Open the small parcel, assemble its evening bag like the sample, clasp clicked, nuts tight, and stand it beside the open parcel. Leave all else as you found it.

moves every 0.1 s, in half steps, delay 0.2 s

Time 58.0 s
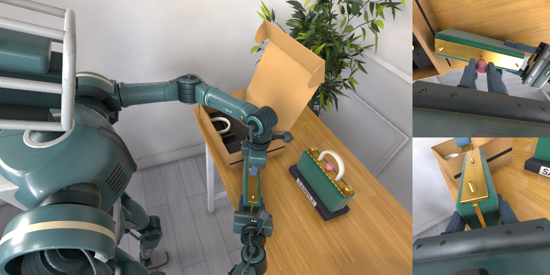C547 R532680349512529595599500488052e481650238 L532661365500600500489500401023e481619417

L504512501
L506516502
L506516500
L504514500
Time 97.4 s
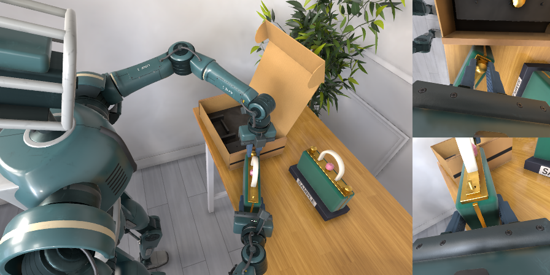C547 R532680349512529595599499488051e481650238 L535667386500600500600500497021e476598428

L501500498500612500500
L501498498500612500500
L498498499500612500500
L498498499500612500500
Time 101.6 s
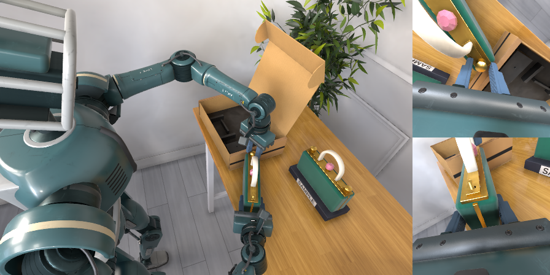C547 R532680349512530595599500488051e481649238 L535667386500600500423500564032e476605430

L502500501498390499500
L500500500499388502500
L500500500499388502500
L501500498500390500500
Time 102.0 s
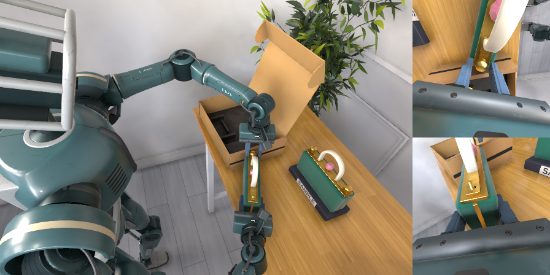C547 R532680349512530595599500488051e481649238 L535667386500600500401500487032e476604430

L500502500500388500500e498488499
L500502500500390500500
L500500500500388500500
L500500500498388499500
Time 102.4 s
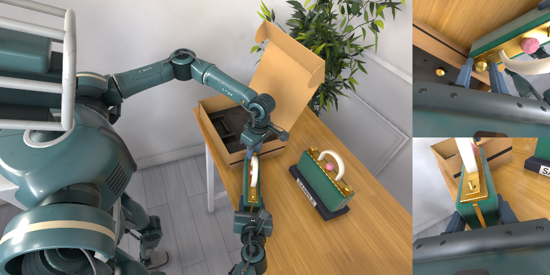C547 R532680349512530595599500488051e481649238 L535667386500600500443500418032e476602429

L500500500498388499500
L500500500500388500500
L500500500499388502500
L500500500499388502500e499490497
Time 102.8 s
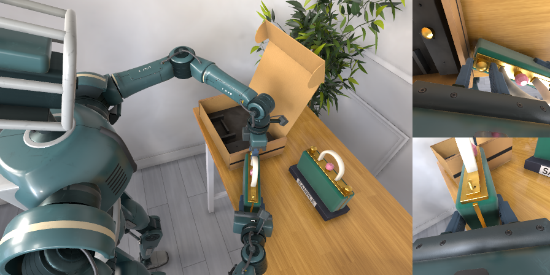C547 R532680349512530595599500488051e481649238 L535667386501600500521500402032e476601429

L502500501500388500500
L502500501500388500500
R498506499500498500500 L500502500500388500500
L500502500500388500500
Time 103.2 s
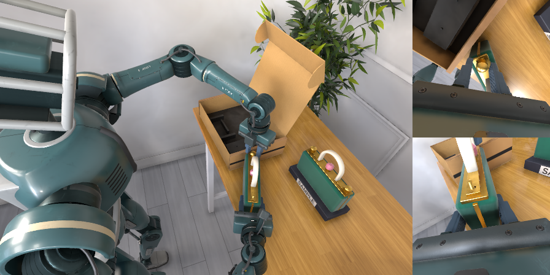C547 R532680349512530595599500488051e481649238 L535667386500600500587500450032e476599429

L501500498498390499500e500484496
L500500500498390499500
L500500500499414502500
L500500500499456502500
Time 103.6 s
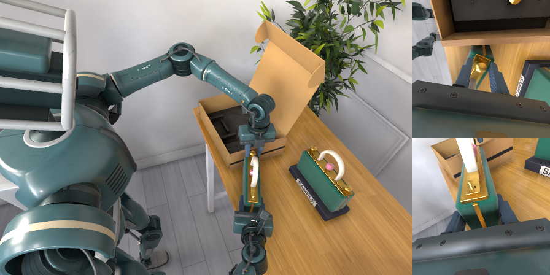C547 R532680349511530595599500488051e481649238 L535667386501600500595499530032e475596428

hold
hold
hold
L500500500500500500469
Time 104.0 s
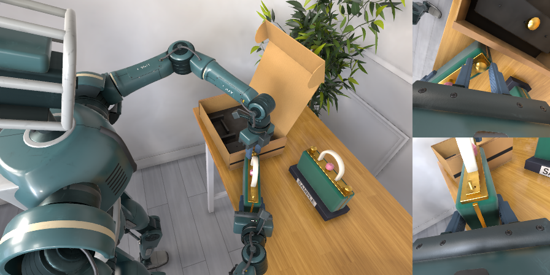C547 R532680349511530595599500488051e481649238 L535667386500600500582500557032e476596428

hold
hold
hold
hold
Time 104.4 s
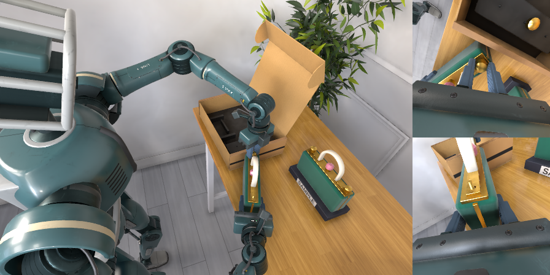C547 R532680349511530595599500488051e481649238 L535667386500600500582500557022e476596428

hold
L503500499500526500500
L503500499501570498500
L500500500501600498500
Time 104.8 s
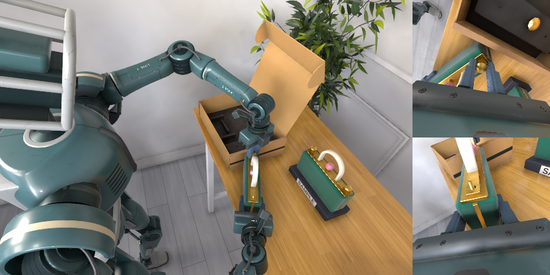C547 R532680349511530595599500488051e481649238 L535667386500600500583500555021e476597428

L500500500501608498500
L501500498501612498500
L501500498501612498500
L501500498501612498500
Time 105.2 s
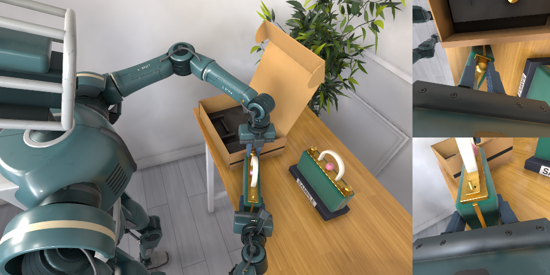C547 R532680349511530595599499488051e481649238 L535667386500600500599500486021e476599429

L501500498500610500500
L500500500500612500500
L500498500501612498500
L500498500501612498500
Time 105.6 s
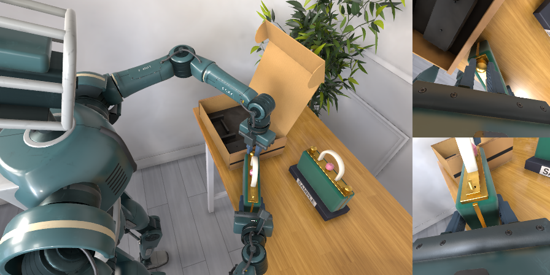C547 R532680349511530595599500489051e481649238 L535667386500600500557500418021e476601429

L502500501500610500500
L502500501500612500500e500502500
L502498501501612498500
L499498502501610498500
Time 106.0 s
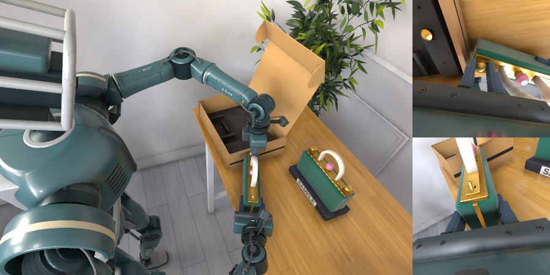C547 R532680349511530595599500489051e481649238 L535667386500600500477500403021e476603429

L501498503501610498500
R498506499 L501498503503612499500
L501498503503612499500
L503498503501612498500
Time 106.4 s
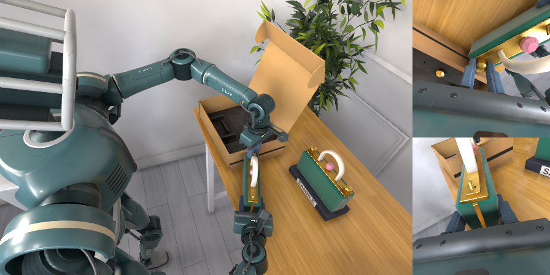C547 R532680349511530595599500489051e481649238 L535667386500600499413500451021e476604430

L501498503501612498500
L502498501501612498500
L500498500502614501500
L501498498502614501500
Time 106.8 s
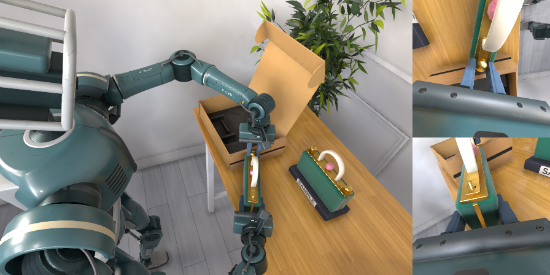C547 R532680349512530595599500488051e481649238 L535667386501600500405501530021e476605430

L499500497500616500500e500500500
L498500499500616500500
L499500502501614498500
L500500500503614499500
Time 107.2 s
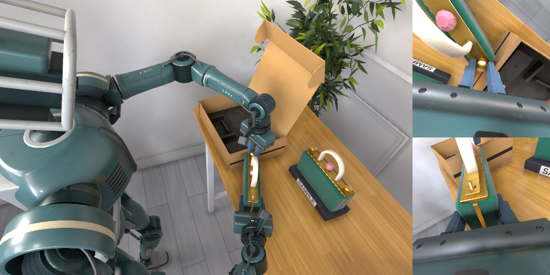C547 R532680349511530595599500488051e481649238 L535667386500600500458500591021e476606430

L499500502502614501500
L499500502502588501500
L502500501500544500500
L502500501
